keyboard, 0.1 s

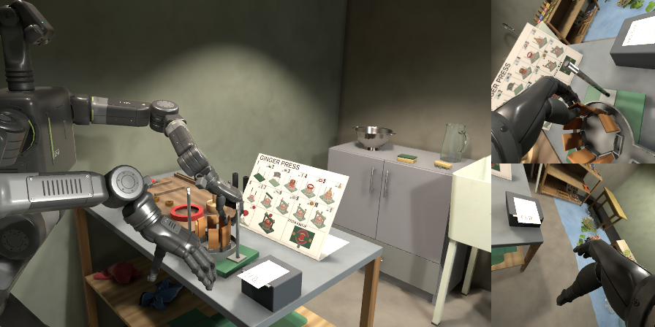R -125 444 702, 0 100 0, 100 0 -4, 96, tips 15 -12 123, 21 106 124, 4 106 125, -13 107 122, -28 104 102. L -45 513 1127, -1 100 9, -99 1 -14, 3, tips 15 -38 124, 24 -55 125, 6 -56 125, -10 -43 56, -22 -42 51. Base. Camera 1434, 0 28 96, 100 -1 0

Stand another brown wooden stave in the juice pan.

L> a1 f3 w2 k2 l1 x3
